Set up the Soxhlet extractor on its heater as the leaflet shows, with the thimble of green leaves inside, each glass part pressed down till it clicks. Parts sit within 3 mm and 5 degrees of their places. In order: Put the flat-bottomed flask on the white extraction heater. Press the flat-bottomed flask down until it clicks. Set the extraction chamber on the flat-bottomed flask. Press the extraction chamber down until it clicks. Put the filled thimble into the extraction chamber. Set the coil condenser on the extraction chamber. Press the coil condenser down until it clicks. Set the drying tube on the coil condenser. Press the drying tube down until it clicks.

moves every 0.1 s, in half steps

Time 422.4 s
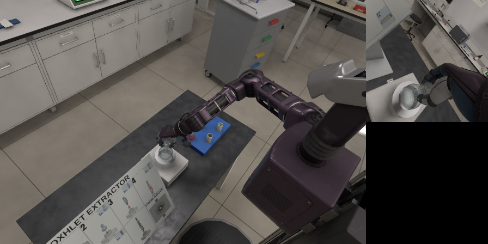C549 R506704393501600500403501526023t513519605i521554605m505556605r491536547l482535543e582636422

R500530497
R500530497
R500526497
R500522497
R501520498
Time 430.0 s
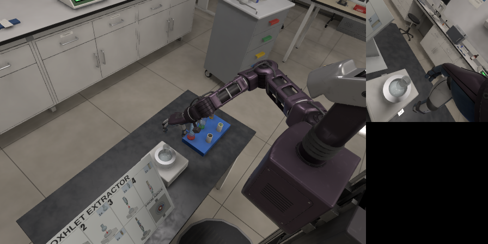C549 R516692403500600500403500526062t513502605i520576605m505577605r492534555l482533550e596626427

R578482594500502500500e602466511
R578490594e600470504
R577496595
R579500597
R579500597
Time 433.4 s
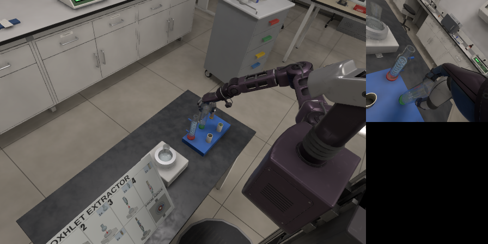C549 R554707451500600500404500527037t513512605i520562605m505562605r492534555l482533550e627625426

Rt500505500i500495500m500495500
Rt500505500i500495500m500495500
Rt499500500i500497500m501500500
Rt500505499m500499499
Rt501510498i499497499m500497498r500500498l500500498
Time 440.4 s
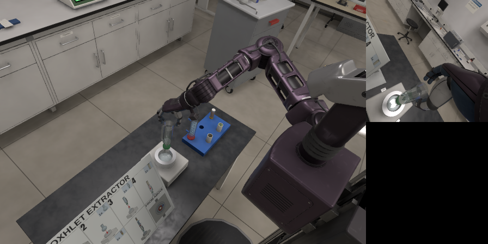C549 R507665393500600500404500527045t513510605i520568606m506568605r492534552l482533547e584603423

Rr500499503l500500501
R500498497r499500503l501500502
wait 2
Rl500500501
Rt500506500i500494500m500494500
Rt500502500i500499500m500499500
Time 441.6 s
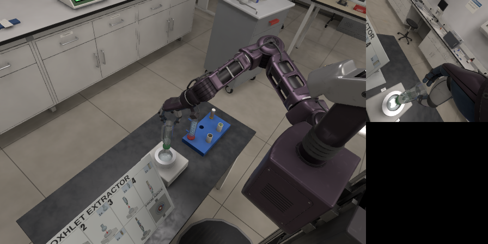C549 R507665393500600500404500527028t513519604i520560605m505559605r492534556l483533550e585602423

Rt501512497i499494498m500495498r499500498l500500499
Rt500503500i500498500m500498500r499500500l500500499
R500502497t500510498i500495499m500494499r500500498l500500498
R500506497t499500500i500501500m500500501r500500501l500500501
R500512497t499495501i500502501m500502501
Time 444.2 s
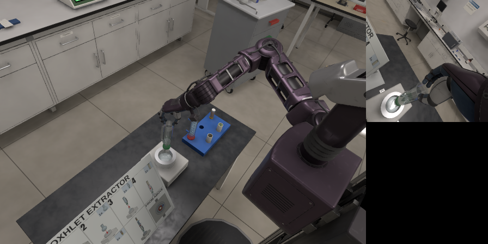C549 R507667393498600501404498527022t513522605i519557605m505556605r492534556l482533550e584605423

R503534500
R503528500
R501516498t500499500i501500501m500502501e498494499
R501504498
R501492498
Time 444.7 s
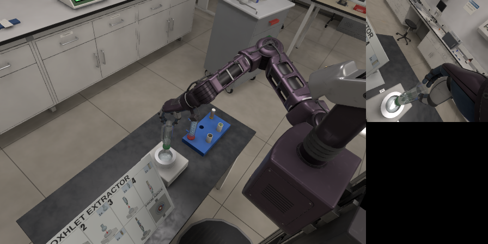C549 R507667393498600501404498527023t513522604i520557605m505557605r492534556l482533550e584604423

R502488497
hold
R501494496m500499500
hold
hold
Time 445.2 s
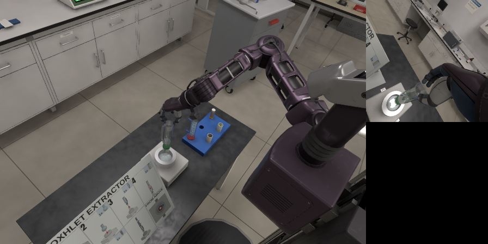C549 R507665393500600500404500527023t513521604i520557606m505557605r492534556l482533550e585602423

R500502497t500501500i499498500
R500506497t500507499i499495499m500497499r500500499l500500499
R500512497t500501500i500498500m500499500r500501500l501500500
R500516497t501508498i500496498m500495498r500500499l500500499
R500518497t500498500i500502500m500500501r500500501l500500501
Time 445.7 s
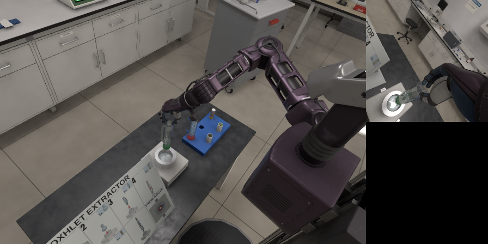C549 R507667393500600500404500527014t513526603i520552604m505554604r492534555l482533550e584604423

R500520497t500498501m500501501
R498524499
R497526500t500496502
Rt501495502r500500499l500500499
Rt501494503i501502501
Rt502493503
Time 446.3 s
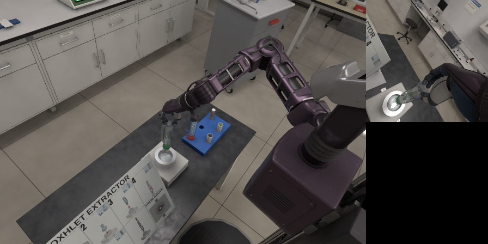C549 R508667393500600500404499527015t512527603i519554605m505554605r492534555l482533550e584604423

Rm500502501
Rt502492502i501503501
R497518500
R497502500i501505501m500503501
R497492500t502493501
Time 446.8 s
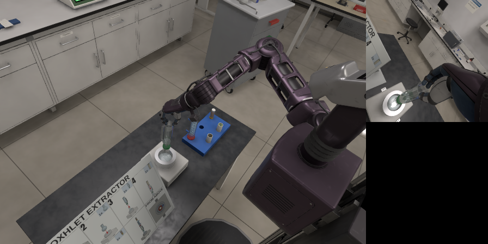C549 R508667393500600500404500527016t512525605i520553605m505554605r492534555l482533550e584604423

R497488500t502493501i501506501m500504501
R498488499t500500499
R500492497t499504499i500499500m500499500
hold
hold
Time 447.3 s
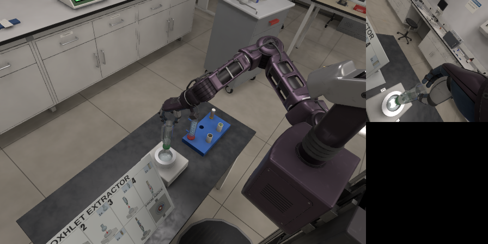C549 R507665393500600500404500527021t513522605i520556606m505556606r492534555l482533550e584603423

hold
Rt500495500i500505500m500506500
R498502499t500487500i500513500m500514500
hold
hold
R500502497
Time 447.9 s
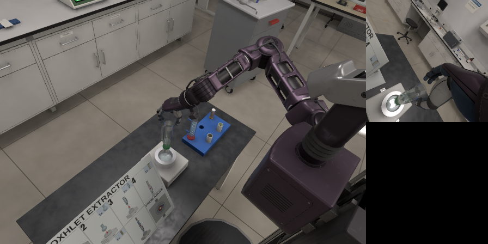C549 R507665393500600500404500527045t513511605i520568606m505569606r492534555l482533550e584603423

hold
R500502497
hold
R500502497
R500504497
R500516497
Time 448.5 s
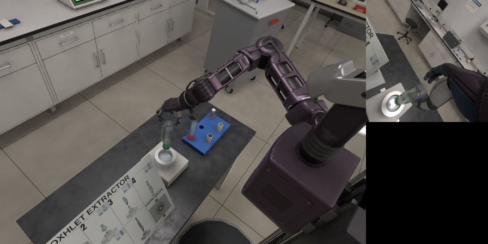C549 R507666393500600500404500527047t513510605i520569606m505569606r492534555l482533550e584604423

R500530497
R500538497e492524501
R500538497e496518502
R500526497
hold
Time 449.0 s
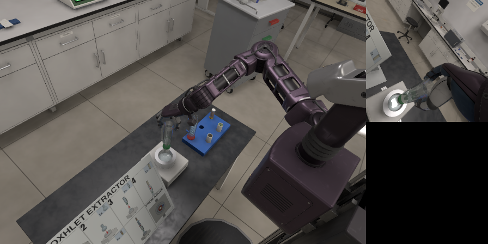C549 R507674393500600500404500527047t513510605i520569606m505569606r492534555l482533550e583608423

hold
hold
Rt500506500i500495500m500495500
hold
Ri500494500m500495500
Rt500505500i500493500m500494500
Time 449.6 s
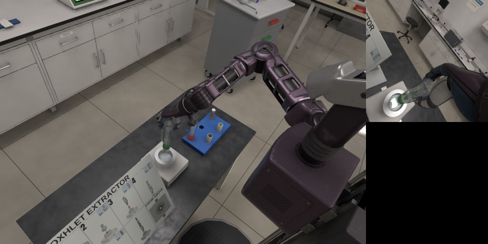C549 R507674393500600500404500527036t513515605i520563606m505564606r492534555l482533550e583608423

Ri500493500m500494500
Rt500499500i500498500m500494500
Rt500504499i499495499m500498499
Rt500513497i499492498m500495498r500500499l501500499
Rt501521495i498489497m500492497r500500497l501500498
hold
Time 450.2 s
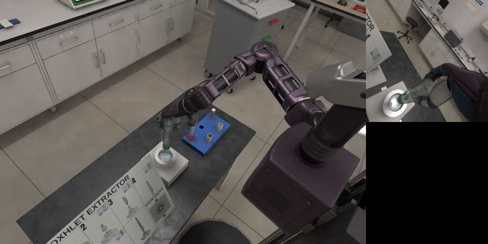C549 R507674393500600500404500527031t513517604i520560606m505560605r492534553l482533548e583608423

Rt501520495i498488497m500491497l501500498
Ri499488497r500500498l500500498
R501496496t501520495r500500498
R501494496t501521495m500490497r500500498l500500498
R500492497r500500498
R500490497t502522494i498487496r500500498l500501498
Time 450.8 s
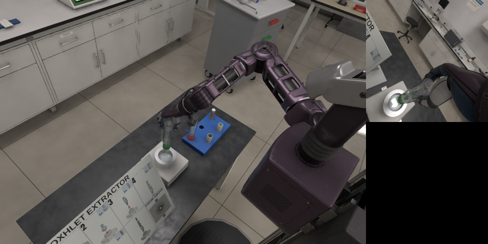C549 R507674393500600500404500527030t513517605i521560606m506560606r492533550l482533545e583608423

Ri498487497m499490496r500501498
hold
hold
R501490496t500511498i499493499m500495499
Rt500501500i500500499m501500500r500499500
R501488496t500498500i500502500m501502500
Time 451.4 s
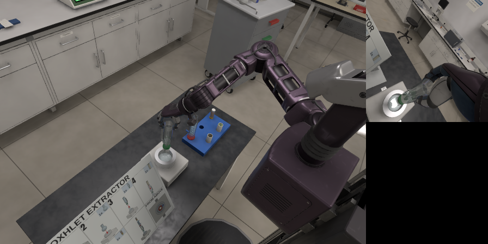C549 R507673393500600500404500527033t513515605i521560606m505561606r492534548l482534544e583608423

R502490497t500496500i500504500m500504500
R501482498t500491500i500511500m500510500r500500502l500500501
R501468498t500490499i499512499m500511499r500500503l500500503
R500450497t500494499i499508499m500508499r500499503l500499502
R504444501t500498500m500503500r500501504l500500501
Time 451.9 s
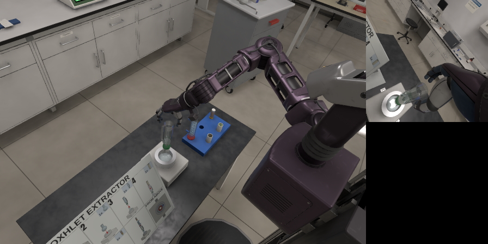C549 R507665393500600500404500527054t513506604i520573605m505573605r492533552l482534546e584604423

R526448518r500501503l500500501
R552462537i500499500r500501503e571474513
R574490554l500500502e594494519
R584518561e604514519
R586540565l501499503e611532516
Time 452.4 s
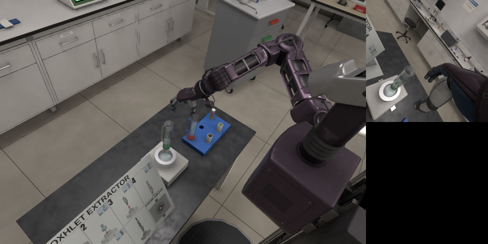C549 R521662404500600500404500527054t513506605i520572605m505573606r492534555l482534548e601601426

R585550564e606538508
R581554562l500500501e599538501
R582556560e595538493
R581556559e594536488
R581558562e590536483
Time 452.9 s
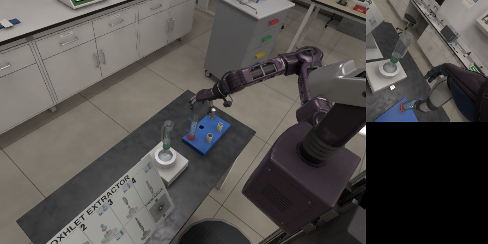C549 R541675420500600500404500527054t513506605i520572605m505573606r492534555l482533550e625610426

R581558562e581532478
R581558562e573534476
R580560561e569532475
R578564559e558530472
R576568558e546528476
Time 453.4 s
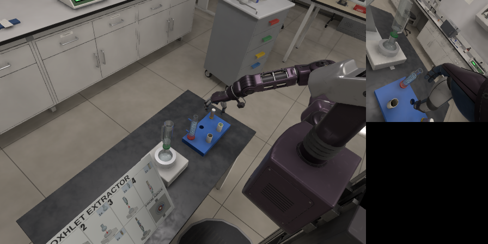C549 R561690435500600500404500527054t513506605i520572605m505573606r492534555l482533550e642617420

R573572556
R567578551
R562586548
R549592539e488532504
R538596529e482544505
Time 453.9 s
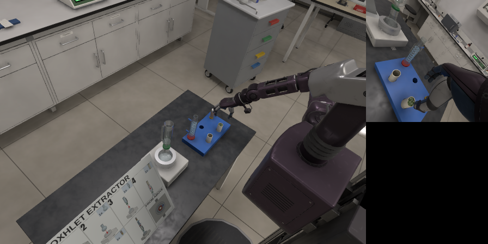C549 R575710447500600500404500527054t513506605i520572605m505573606r492534555l482533550e645623419

R523582516
R511562505
R503532500
R500512497
hold
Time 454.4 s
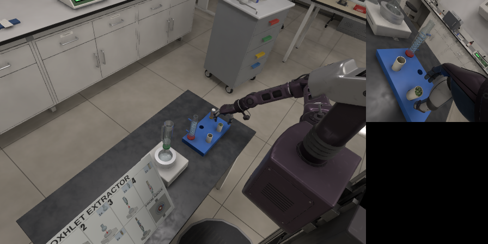C549 R578721448500600500404500527054t513506605i520572605m505573606r492534555l482533550e641631419

R497498498
hold
hold
R498498496500502500500
hold
hold
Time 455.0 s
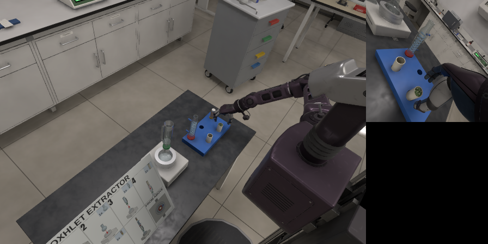C549 R578721448500600500404500528054t513506605i520572605m505573606r492534555l482533550e641630420

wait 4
R498498496
hold
hold
hold
R497510498t500505500i500494500m500495500
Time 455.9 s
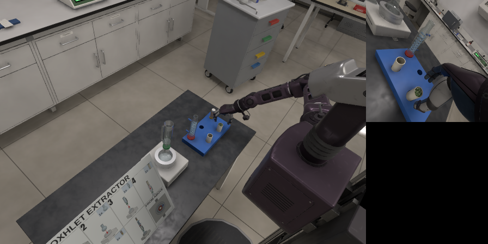C549 R578721448500600500404500528054t513506605i520572605m505573606r492534555l482533550e641630420

R496520499
R494532498i500495500m500495500
R496534499500500500500t499504500i500495500m500494500
R497528498t499504500i500495500m500494500
R500518497t500504500i500495500m500494500
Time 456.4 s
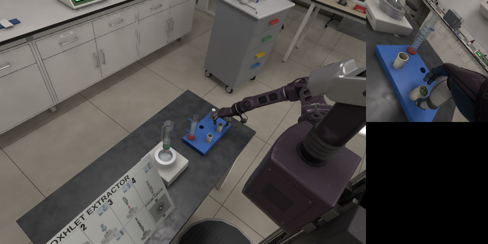C549 R577728448500600500404500528039t513512605i520564605m505564606r492534555l482533550e639636419

R500508497500500500500t500504500i500495500m500494500
Rt500504500i500496500m500494500
Rt500505500i500496500m500494500
Rt500505500i500496500m500494500
Rt500505500i500496500m500494500
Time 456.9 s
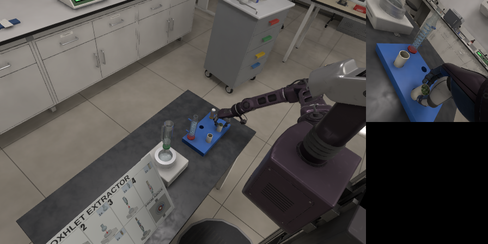C549 R577729448500600500404500528025t513519605i520557605m505555606r492534555l482533550e639637419

Rt500500499i500496500m500498499
Ri500495500m500499499
Ri500495500
Rt500501500i500495500
R500496497t500505500i500499500m500498499
